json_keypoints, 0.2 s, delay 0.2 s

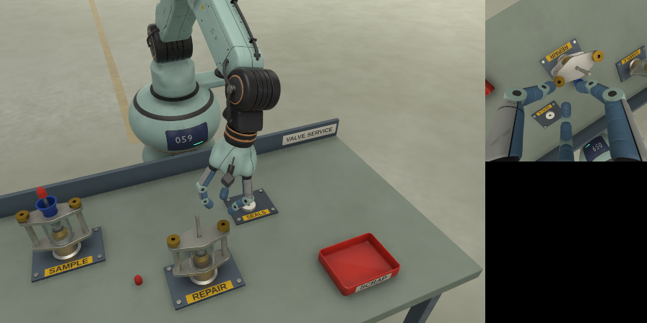R 600 -63 1034, 0 -26 -97, -87 -47 13, 37, tips 0 -27 146, 23 13 146, -23 13 147. Base. Camera 1126 -243 1566, -73 31 -61, 40 92 0
{"arm": {"points": [600.5, -31.6, 1149.7, 625.3, -49.5, 1030.2, 575.6, -76.4, 1037.5], "thumb": [0.0, -27.2, 146.4], "index": [22.6, 13.0, 146.3], "middle": [-22.9, 13.0, 146.6]}, "base": [0.0, 0.0, 0.000]}

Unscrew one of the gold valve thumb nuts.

{"arm": {"points": [602.1, -31.7, 1088.8, 626.8, -50.1, 969.6, 578.0, -74.0, 975.8], "thumb": [0.0, -25.2, 145.4], "index": [20.1, 11.5, 145.3], "middle": [-19.6, 11.0, 145.4]}}
